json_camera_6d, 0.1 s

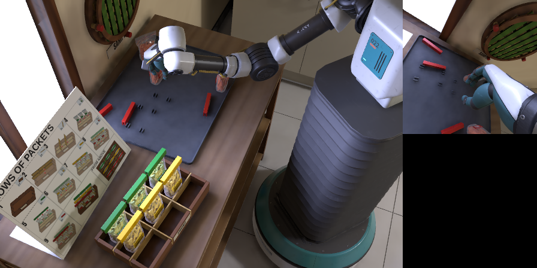R -137 -204 1433, 16 55 82, -73 -49 47, 31, tips 15 24 125, 23 69 126, 7 70 125, -10 40 66, -22 39 59. Base. Camera 2044, 0 -58 -82
{"arm": {"position": [-0.137, -0.204, 1.433], "rotation": [-0.663, 0.675, -0.323, -0.731, -0.491, 0.474], "gripper": 0.031, "thumb": [0.015, 0.024, 0.125], "index": [0.023, 0.069, 0.126], "middle": [0.007, 0.070, 0.125], "ring": [-0.010, 0.040, 0.066], "little": [-0.022, 0.039, 0.059]}, "base": [0.000, 0.000, 0.000]}

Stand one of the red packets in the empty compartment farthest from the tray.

{"arm": {"position": [-0.147, -0.239, 1.460], "rotation": [-0.551, 0.728, -0.409, -0.826, -0.408, 0.388], "gripper": 0.030, "thumb": [0.015, 0.024, 0.125], "index": [0.024, 0.069, 0.125], "middle": [0.006, 0.070, 0.125], "ring": [-0.010, 0.040, 0.067], "little": [-0.021, 0.039, 0.060]}, "base": [0.000, 0.000, 0.000]}
